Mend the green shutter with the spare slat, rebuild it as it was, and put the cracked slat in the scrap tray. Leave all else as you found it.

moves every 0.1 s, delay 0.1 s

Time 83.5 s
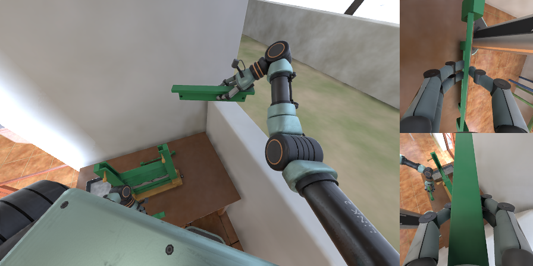C550 R521581374425566507508499600014t500485645i512516646m488516645e559573296 L420719276530588463534454418002t500510645i512491646m488491646e397613239 E517550

L475534489503499499500
L488531494
L497525497
L500517499
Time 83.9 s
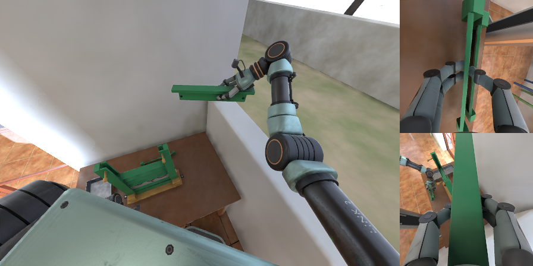C550 R521581374426566507508499600014t500485645i512516646m488516645e559572296 L409734272533589467534457417002t500510645i512491646m488491646e401617245 E517550

L500511499
L500505499
L501501499
hold
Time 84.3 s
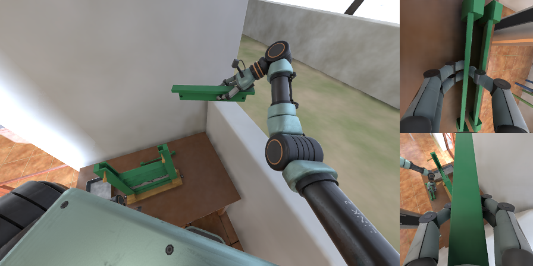C550 R521581374425566507508499600014t500485645i512516646m488516645e559573296 L409739272532589467534457417002t500510645i512491646m488491646e406621250 E517550

hold
hold
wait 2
L500499500
hold
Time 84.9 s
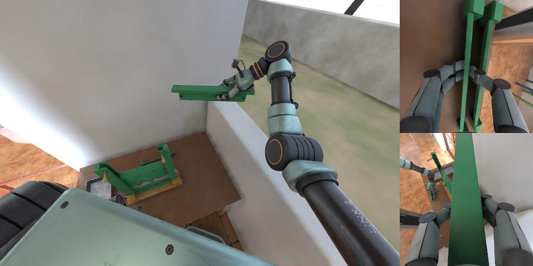C550 R521581374425566507508499600014t500485645i512516646m488516645e559573296 L409739272532589467534457417002t500510645i512491646m488491646e406621250 E517550

hold
Rt500520490i500482492
hold
Lt500490496i500508497m500508497
L501500499t500501500i500501500m500501500
Lt500501500i500499500m500499500
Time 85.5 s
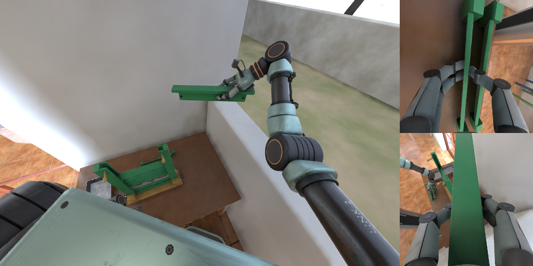C550 R521581374425566507508499600014t500485645i512516646m488516646e559573296 L409739272532589467534457417002t500511645i512491646m488491646e406621250 E517550

L501500499t500502500i500497500m500497500
Lt500503499i500496499m500496499
Lt500508500i500491500m500491500
L499495501t500508500
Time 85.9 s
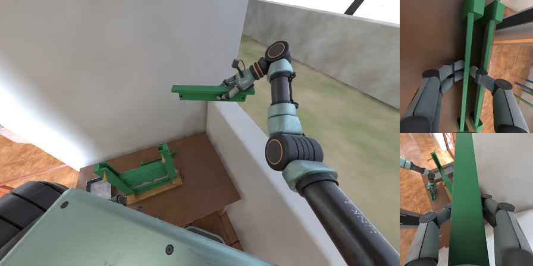C550 R521581374425566507508499600014t500485645i512516646m488516646e559573296 L409740272532589467534457417008t500514645i512489646m488488646e406621250 E517550

L497486505t500505501
L500477511500500501500m500497500
L508469516
L520465519500501502500i500499500
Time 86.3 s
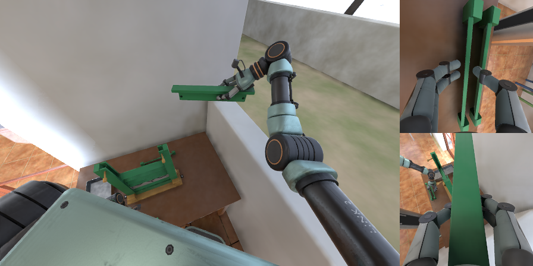C550 R521581374425566507508499600014t500485645i512516646m488516646e559573296 L409735274531589467535457417023t500521646i512481646m488481647e403619248 E517550

L532464520500503503500
L539463521500503503500
L538461521500502503500
L532458521500502503500
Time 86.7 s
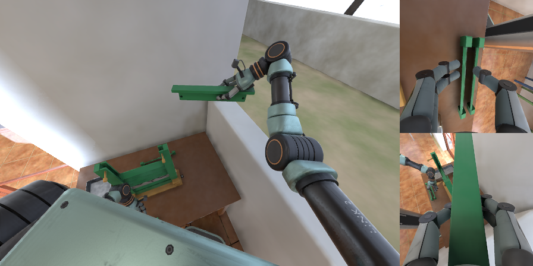C550 R521581374425566507508499600014t500485645i512516646m488516646e559573296 L420721283527590466534459416024t500521646i512480646m488480647e399616243 E517550

L525454523
L518452524500501501500
L513451525
L509450526
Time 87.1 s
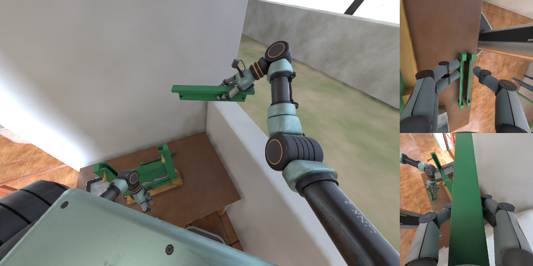C550 R521581374425566507508499600014t500485645i512516646m488516646e558572296 L430703293523591466533460415024t500521646i512480646m488480647e396614244 E517550

L506450527
L503450529
L501451530500500499500
L498455532500500498500
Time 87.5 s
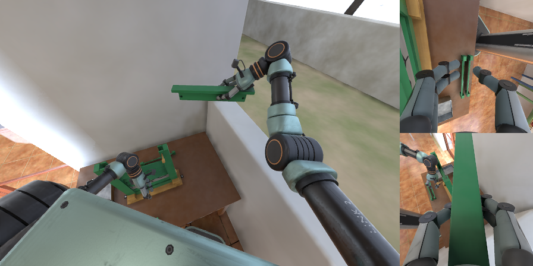C550 R521581374425566507508499600014t500485645i512516646m488516646e559573296 L433682305523591466533460415024t500521646i512480646m488480647e388608254 E517550

L495459536500499498500
L491465542500498497500
L487473545500498496500
L484487547501497496500
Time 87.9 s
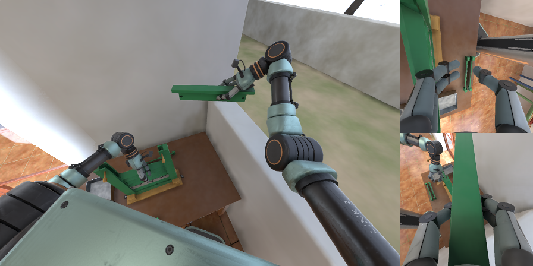C550 R521581373425566507508499600014t500485645i512516646m488516646e559573296 L431665321526591466533459415024t500521646i512480646m488480647e384601268 E517550

L482505546501496495500
L487519532500497495500
L497527508
L503527493501499500500
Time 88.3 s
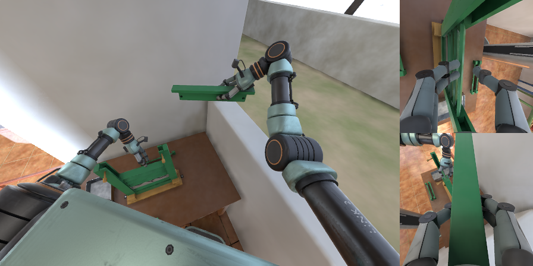C550 R521581373426566507509499600014t500485645i512516646m488516646e559573295 L424665339534588468534456417024t500521646i512480646m488480647e392605279 E517550

L504520488
L503511491
L502504495
L501500498500500500500
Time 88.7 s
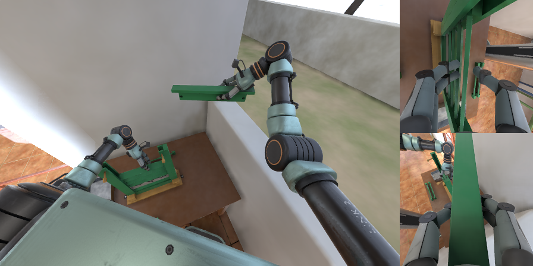C550 R521581373425566507508499600014t500485645i512516646m488516646e558573296 L425674337535588468535457417024t500521646i512480646m488480647e395609277 E517550

L500499499
hold
Lt500494500i500504500m500505500
hold
